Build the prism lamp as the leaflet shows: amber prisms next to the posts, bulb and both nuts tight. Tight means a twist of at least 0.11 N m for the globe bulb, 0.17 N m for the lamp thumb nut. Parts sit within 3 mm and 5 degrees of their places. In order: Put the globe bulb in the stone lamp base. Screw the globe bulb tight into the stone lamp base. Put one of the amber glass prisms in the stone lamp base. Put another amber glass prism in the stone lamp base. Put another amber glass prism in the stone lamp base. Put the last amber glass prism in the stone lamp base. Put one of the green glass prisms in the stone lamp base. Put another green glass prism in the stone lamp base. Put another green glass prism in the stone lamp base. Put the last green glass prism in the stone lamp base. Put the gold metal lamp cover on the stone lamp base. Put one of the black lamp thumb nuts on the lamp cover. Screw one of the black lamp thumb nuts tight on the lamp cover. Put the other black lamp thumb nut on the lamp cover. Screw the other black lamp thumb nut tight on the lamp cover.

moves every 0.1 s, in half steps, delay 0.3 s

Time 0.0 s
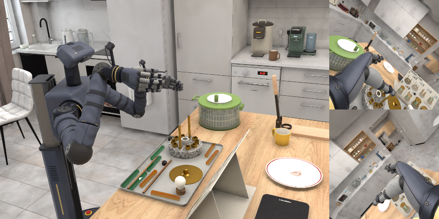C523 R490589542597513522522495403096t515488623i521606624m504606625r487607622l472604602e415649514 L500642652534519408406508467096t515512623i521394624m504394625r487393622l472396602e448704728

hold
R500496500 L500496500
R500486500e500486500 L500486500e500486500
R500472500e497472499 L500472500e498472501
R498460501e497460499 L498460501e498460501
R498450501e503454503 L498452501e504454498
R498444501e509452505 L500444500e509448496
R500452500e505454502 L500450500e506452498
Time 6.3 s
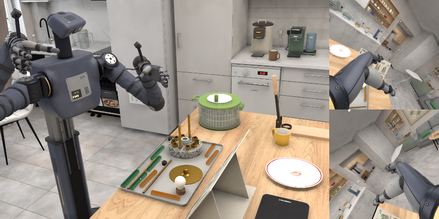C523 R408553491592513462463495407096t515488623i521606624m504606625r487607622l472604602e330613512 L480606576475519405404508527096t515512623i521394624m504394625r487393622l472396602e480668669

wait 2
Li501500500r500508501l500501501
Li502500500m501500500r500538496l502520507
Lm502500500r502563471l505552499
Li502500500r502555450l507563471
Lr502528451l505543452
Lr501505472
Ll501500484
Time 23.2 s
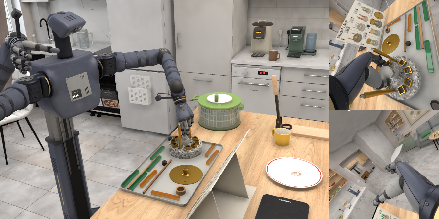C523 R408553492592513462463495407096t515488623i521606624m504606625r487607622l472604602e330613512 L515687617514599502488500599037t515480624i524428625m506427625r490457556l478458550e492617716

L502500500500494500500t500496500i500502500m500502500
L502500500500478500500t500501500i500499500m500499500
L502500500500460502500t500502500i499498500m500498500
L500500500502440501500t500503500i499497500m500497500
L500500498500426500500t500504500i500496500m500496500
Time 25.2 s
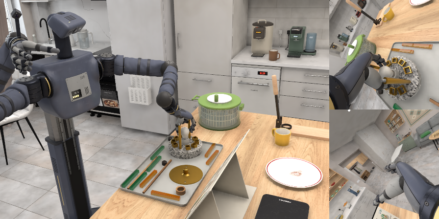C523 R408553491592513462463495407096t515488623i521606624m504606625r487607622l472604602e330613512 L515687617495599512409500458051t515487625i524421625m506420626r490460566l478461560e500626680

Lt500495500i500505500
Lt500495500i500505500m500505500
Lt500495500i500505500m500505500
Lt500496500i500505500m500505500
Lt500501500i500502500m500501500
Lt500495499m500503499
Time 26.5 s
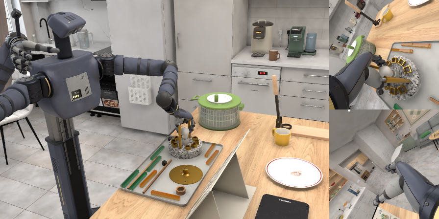C523 R408553491592513462463495407096t515488623i521606624m504606625r487607622l472604602e330613512 L515687617495599513407500464038t515480624i523428625m506427625r490460563l479461557e500626681

L499498502498582500500
L499500502498584500500r500499497l500499498
L499500502500584500500
L500498502500584500500
L500500502498584500500r499499499l500499498e479482557
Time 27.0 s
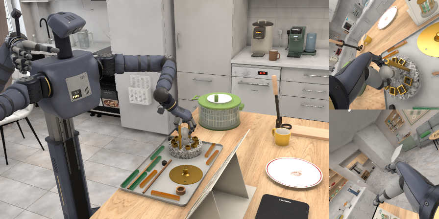C523 R408553491592513462463495407096t515488623i521606624m504606625r487607622l472604602e330613512 L515687617504599514404500529037t516480624i524429625m506428625r490460559l479460554e499622697

L500500502498584500500
L500500502499580502500
L500500502499568502500r500498499e494480518
L502498501498550500500
L502498501500528500500
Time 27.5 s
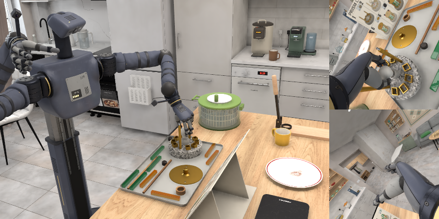C523 R408553492592513462463495407096t515488623i521606624m504606625r487607622l472604602e330613512 L515688617513599508452499588037t516480624i524429625m506428625r490459557l478458551e494618713

L502498500500510500500
hold
hold
L502498500500498500500t499493499i499503499m500504499
L502498500500492500500t500501500i500501500m500501500
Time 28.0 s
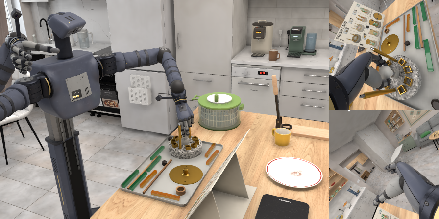C523 R408553491592513462463495407096t515488623i521606624m504606625r487607622l472604602e330613512 L515688617514599502489500599037t516480624i524428625m506428625r490457556l478458551e493615715

L500498500500478500500t500502500i500499500m500499500
L500500500500460500500t500502500i500497500m500497500
L500500500500440502500t500503500i500496500m500496500e503518489
L500500498500426500500t500505500i500493500m500494500r500501502l500501501
L501500498500418498500t499503500r500504504l501502505
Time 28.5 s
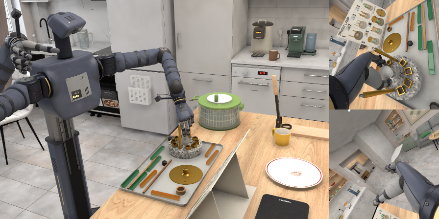C523 R408553491592513462463495407096t515488623i521606624m504606625r487607622l472604602e330613512 L515687617514599503478500598041t516483624i525427626m506427626r490457556l478458551e493616715

L501500498500416500500i499497500r500501505l500501504
L500500498500416500500r500501503l501502504
L500500498502416500500r500499504l500501504
L500502500502416500500l501501504e519512419
L500502500502418500500r500499503e516502417
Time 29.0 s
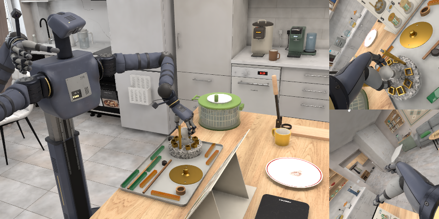C523 R408553492592513462463495407096t515488623i521606624m504606625r487607622l472604602e330613512 L515687617508599511420500560051t515486624i524420626m506420626r490459560l478460555e495620708

L500502500502418501500r500500502
L500502500502420501500l500500501
L500502500502432501500r500501501e503508439
L500502500502448501500r500501501
L500498502500472500500
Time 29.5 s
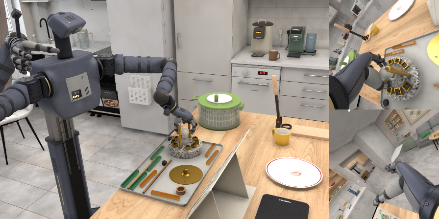C523 R408553491592513462463495407096t515488623i521606624m504606625r487607622l472604602e330613512 L515687617499599513401500488051t515486624i524420626m506420626r490459564l479461559e500623689

hold
hold
hold
Lt500496500i500504500m500505500
Lt500495500i500505500m500506500
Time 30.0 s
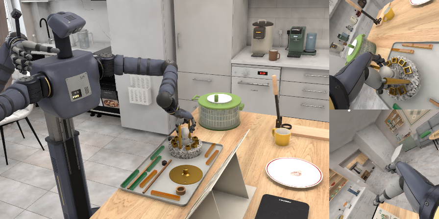C523 R408553491592513462463495407096t515488623i521606624m504606625r487607622l472604602e330613512 L515687617494599512409500458051t515486624i524420626m506420626r490460566l479461559e500625680

Lt500495500i500505500
Lt500496500i500506500m500506500
Lt500501500i500505500m500506500
L500500500i500506500m500503500
Lt500497500i500501500m500502499
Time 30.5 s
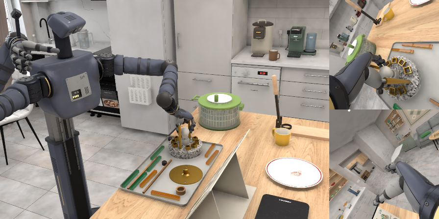C523 R408553491592513462463495407096t515488623i521606624m504606625r487607622l472604602e330613512 L515687617494599512409500459042t515483624i524425626m506426626r490460566l479461559e500625680

Lt500490498i500503499m500503498r500500499l500500499
Lt501484498i499504499m500506498r500500497l501500497
Lt501484497i499506498m500507497
L500498500500502500500i499508499m500509498r500500497
L500498500500518500500r500500497l501499497
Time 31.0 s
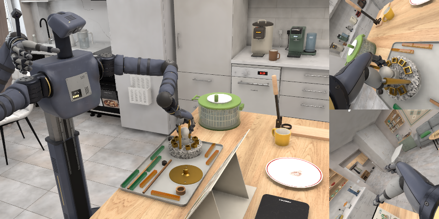C523 R408553491592513462463495407096t515488623i521606624m504606625r487607622l472604602e330613512 L515688617494599512409500459038t515481624i524429625m506428625r490460564l479461558e500625680

L500498498500538500500
L498498499500560500500t501485497i499507498r500500497
L498498500500574500500r500499497l500500498
L498498500500582500500e493480570
L498498500500584500500
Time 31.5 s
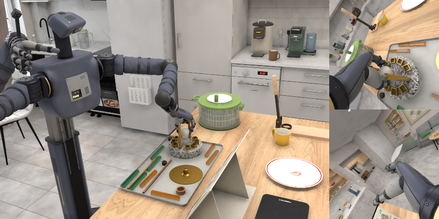C523 R408553492592513462463495407096t515488623i521606624m504606625r487607622l472604602e330613512 L515688617497599514403500477037t516481624i524430626m506429626r490460560l479460555e500625682

L496498501498584500500r499499498l500499498
L496498501498584500500
L499498502500584500500
L499498502500582500500e480484559
L499500502499582502500t499485497r500498499l500499499
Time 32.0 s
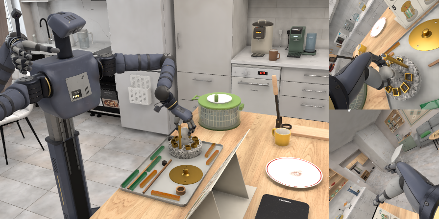C523 R408553491592513462463495407096t515488623i521606624m504606625r487607622l472604602e330613512 L515688617507599512414500550036t516481624i523429625m506429626r490459557l479460552e498621700

L499500502499580502500e487476532
L499498502498568500500
L500498502498550500500
L500498502500528500500
L500498502500510500500
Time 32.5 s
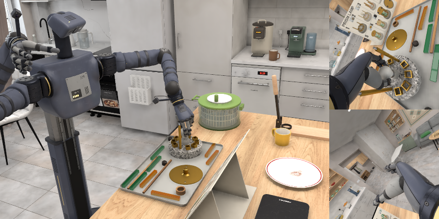C523 R408553491592513462463495407096t515488623i521606624m504606625r487607622l472604602e330612512 L515688617514599505471499596036t516481624i523429625m506429626r490457556l478458551e493617714

hold
hold
L500498500500498500500t499489498i500505499m500506498
L500498500500494500500t499496500i500502500m500502500
L500498500500478502500t500501500i500499500m500499500
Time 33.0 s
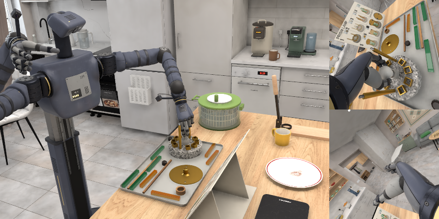C523 R408553491592513462463495407096t515488623i521606624m504606625r487607622l472604602e330612512 L515688617514599502489500599036t516481624i524429625m506429626r490457556l478458550e493615715

L500500500500460502500t500502500i499498500m500498500
L500500500502442500500t500503500i499497500m500497500
L502500500500426500500t500504500i500496500m500496500
L501498498500418498500t500504500i500493500m500493500r500502504l500501503
L500500498500416498500t499502500i500495500m500495499r500501503
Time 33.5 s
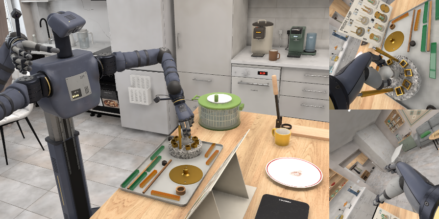C523 R408553491592513462463495407096t515488623i521606624m504606625r487607622l472604602e330612512 L515688617513599505468499595041t516483624i524427625m506427626r490457556l478458550e493616714

L500500498500416500500i500497500r500502507l501502506
L501500498500416500500r500501504l501501503
L501502498502416500500r500500504l500500502
L500502500502416501500r500500502l500500502e516508417
L500502500500416502500r500500502e513500420
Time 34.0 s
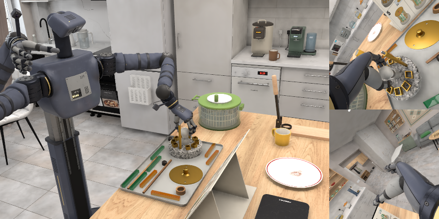C523 R408553492592513462463495407096t515488623i521606624m504606625r487607622l472604602e330612512 L515687617506599512409501541051t515486624i524421625m506420625r490459562l479460556e498622701

L500500500502420501500r500500502
L498500500502432501500r500500502l500500502
L498500500502450501500r500501501
L498500500502472500500r500501501
Ll501500501
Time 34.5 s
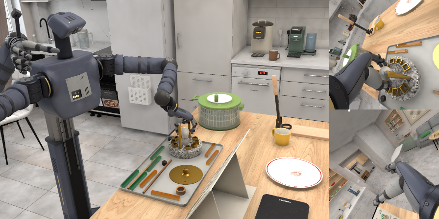C523 R408553491592513462463495407096t515488623i521606624m504606625r487607622l472604602e330613512 L515687617497599513403500475051t515486624i524421625m506420625r490459565l478460558e500623685

hold
hold
Lt500495500i500505500m500505500
hold
Lt500495500i500505500m500505500
Lt500496500i500505500m500505500
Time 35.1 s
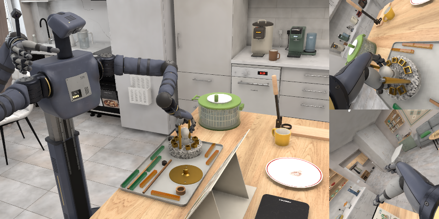C523 R408553492592513462463495407096t515488623i521606624m504606625r487607622l472604602e330613512 L515688617495599513409501458051t515486624i524421625m506420625r490460566l479461560e500626679

Lt500496500i500505500m500505500
Lt500501500i500506500m501500500
Lt500495499i500502499m500502499
L500500500t501489498i499504499m500504499r500500497l500500498
Lt501484497i499506498m499507498
Lr500500497l501500497
L500500500500510500500t501485497i499508499m500507498r500500497l501500497
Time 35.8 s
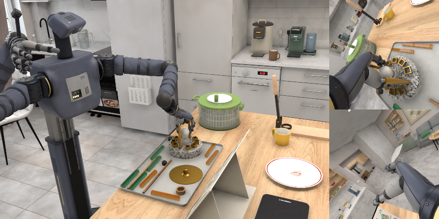C523 R408553492592513462463495407096t515488623i521606624m504606625r487607622l472604602e330613512 L515688617495599513409501458039t515482625i524428626m506426625r490460566l479461560e500625679

L500500500500528500500r500500497
L500498500498550500500r500500497l500500498e500482541
L498498500498568500500r500500497l500500498
L498500500500580500500
L498500500500584500500r500499497l500499498
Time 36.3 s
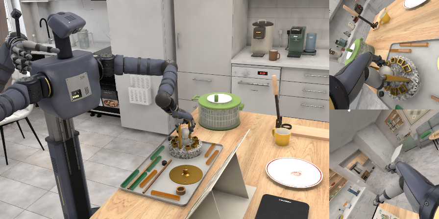C523 R408553491592513462463495407096t515488623i521606624m504606625r487607622l472604602e330613512 L515688617497599514403500477037t515480624i523429626m506427625r490460561l479460555e500624683

L499500502500584500500e487482578
L499500502500584500500
L500500502500582502500t500485497r499499499l500499498
L500500502499582502500
L500500502498584500500
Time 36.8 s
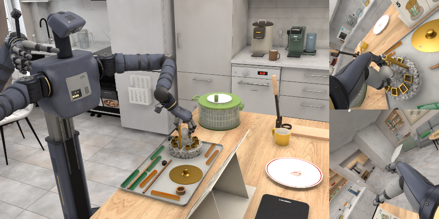C523 R408553492592513462463495407096t515488623i521606624m504606625r487607622l472604602e330613512 L515688617507599513410500544037t516480624i523429626m506427625r490459557l479459553e498621698

L499500504500584500500r500498499e485478539
L500500502500576502500
L502500501499560502500
L502498501498538500500
L502498501498516500500
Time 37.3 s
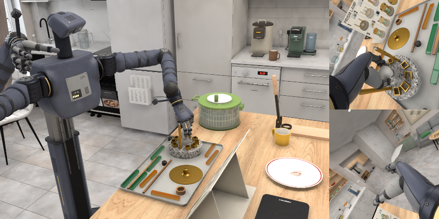C523 R408553492592513462463495407096t515488623i521606624m504606625r487607622l472604602e330613512 L515688617514599506466499594037t516480624i523428626m506427625r490458556l478459551e493617713

hold
L502500500500500502500
hold
Lt498485497
L502498500500498500500t499493499i500504499m500503499
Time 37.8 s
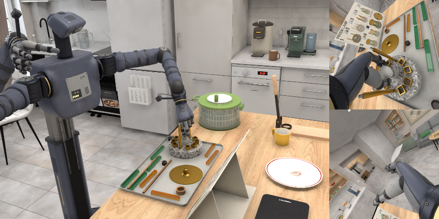C523 R408553491592513462463495407096t515488623i521606624m504606625r487607622l472604602e330613512 L515688617514599501489500599037t516480624i524428626m506427625r490457556l478459551e493615715

L502498500500496500500t501500500i500501500m500501500
L502500500500486500500t500501500i500498500m500499500e502494500
L500500500500470500500t500502500i499497500m500497500
L498500500502450501500t500503500i499496500m500496500
Re500498500 L500500498500432502500t500505500i500493500m500494500r500501502l500501501e506524484
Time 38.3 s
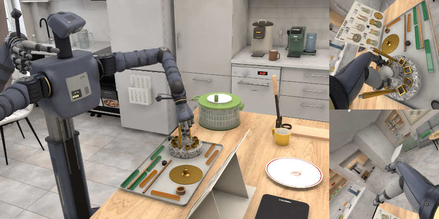C523 R408553492592513462463495407096t515488623i521606624m504606625r487607622l472604602e330613512 L515688617514599502484500599039t517482624i524428626m506427625r490457556l478459551e493615715

L501500498500420500500t499504500r500503503l501502505
L500500498500416498500t499502500r500501505l500501504
L501498498500416498500i500499500r500501503l500501503
L501500498500418500500r500500502l500501504e521510429
L501502498502418501500r500499504l501501504
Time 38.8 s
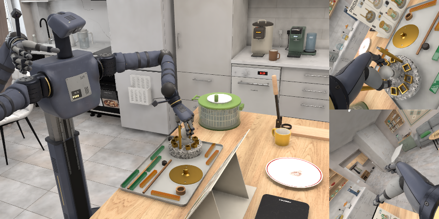C523 R408553492592513462463495407096t515488623i521606624m504606625r487607622l472604602e330613512 L515688617510599509436500577051t516486624i524420626m506421625r490459558l478460553e494618711

L500502500502416501500r500500504l501500504
L498502500502416500500e513510422
L500502500502416500500e510506423
L500500500502426501500r500501501
L498500500502440501500
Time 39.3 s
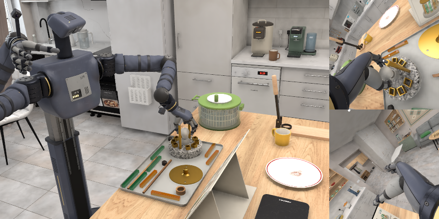C523 R408553491592513462463495407096t515488623i521606624m504606625r487607622l472604602e330612512 L515688617501599513401500511051t515486624i524420626m506420625r490459564l479461559e499622694

L499500502502460501500r500501501
L500500502r500500501
L500500500500496500500
hold
L500500500
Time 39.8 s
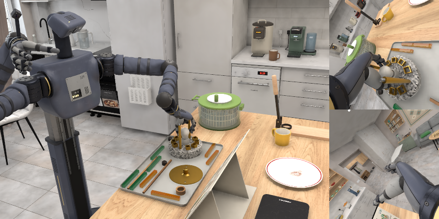C523 R408553491592513462463495407096t515488623i521606624m504606625r487607622l472604602e330612512 L515688617494599513409500458051t515486624i524420626m506420625r490460566l479461560e500625680

Lt500495500i500505500m500505500
hold
Lt500495500i500505500m500505500
Lt500496500i500506500m500505500
Lt499500500i500507500m500505500
Lt499501500i500506500m500502500
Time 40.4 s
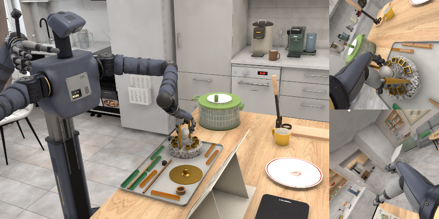C523 R408553491592513462463495407096t515488623i521606624m504606625r487607622l472604602e330612512 L515688617494599513409500458045t515483625i523423626m506424625r490460566l479461560e500625679

Lt500497499i500502499
Lt500490499i500503499m500503499r500500499l500500499
Lt501485497i499505498m500505498r500500497l500500497
Lt501484497i499507498m500506498l501500497
L500500500500510500500i499509498m500507498r500500497e501490506
L500498500500528500500m500508498r500500497l501499498
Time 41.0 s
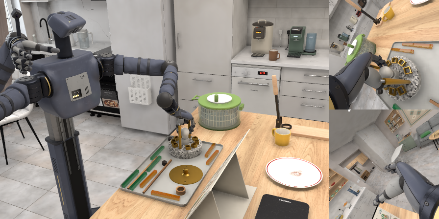C523 R408553492592513462463495407096t515488623i521606624m504606625r487607622l472604602e330612512 L515688617494599513409500458039t515482624i524429626m506427625r490460566l479461560e500625679

L498498500500550500500l500500498
L498498500500568500500r500500497l500500498
L498498500500580500500r500500497l500500498
L498498500498584500500e490480577
L498498500498584500500m500506498r500499497l500499498
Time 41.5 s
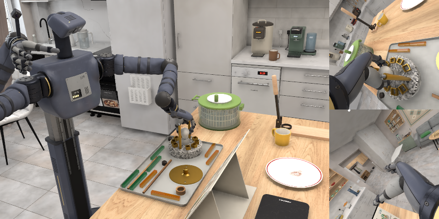C523 R408553491592513462463495407096t515488623i521606624m504606625r487607622l472604602e330612512 L515688617497599514403500477037t516480624i524429625m506428625r490460561l479460555e500623683

L499498502500584500500
L499498502500584500500
L499498502498584500500t500485497r499499499l500499499
L499498502498582500500e481482554
L499500504499584502500
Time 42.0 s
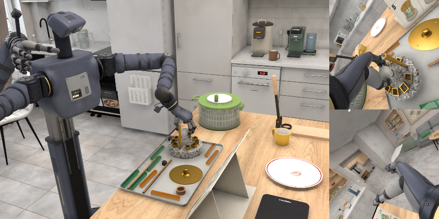C523 R408553492592513462463495407096t515488623i521606624m504606625r487607622l472604602e330612512 L515688617507599513414499550037t516481624i524429625m507428625r490459557l479459553e497620702

L499500502499576502500r500498499l500499499e491476523
L500498502498560500500
L502498501498538500500
L502498501500516500500
L502498501500504500500
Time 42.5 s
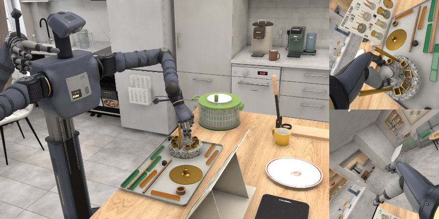C523 R408553491592513462463495407096t515488623i521606624m504606625r487607622l472604602e330612512 L515688617513599505472499596037t516480624i524429625m507428625r490458556l478458551e493615714

hold
hold
L500498502500498500500t500493499i499504499m500503499
L500498500500492500500t499500500i500501500m500501500
L500498500500478500500t500502500i500499500m500499500
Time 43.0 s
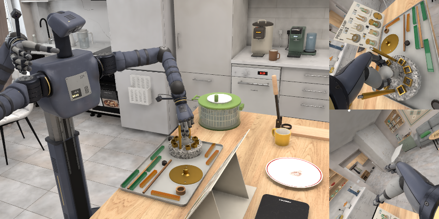C523 R408553491592513462463495407096t515488623i521606624m504606625r487607622l472604602e329612512 L515688617514599502489500599037t516480624i524429625m507428625r490457556l478458551e493614714

L500498500500460500500t500503500i500497500m500497500
L500500500500440502500t500503500i500496500m500496500
L502500500500426500500t500505500i500493500m500494500r500501502l500501501
L501500498500418500500t499503500r500500504l501502505
L501500496500416500500r500501505l500502503
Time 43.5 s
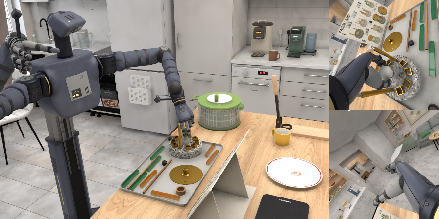C523 R408553491592513462463495407096t515488623i521606624m504606625r487607622l472604602e329612512 L515688617514599504473500596041t516483624i524427625m507426625r490457556l478458551e493615714

L499500496500416500500r500503505l501502505
L500500498502416500500r500503504l500500503
L502500500502416500500r500501504
L500502500502418500500r500500502l500500502e515510422
L500502500502418501500r500500502e513500420
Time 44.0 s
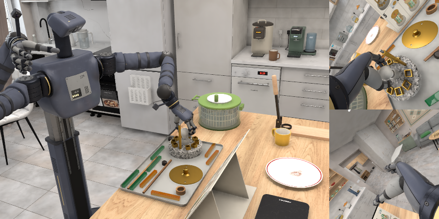C523 R408553492592513462463495407096t515488623i521606624m504606625r487607622l472604602e329612512 L515688617507599511416500554051t515486624i524420625m507420625r490458561l478460555e497620704

L500500500502420501500r500500502
L500500500502432501500l501500501
L498502500502448501500
L498500500502472500500
Ll500501501
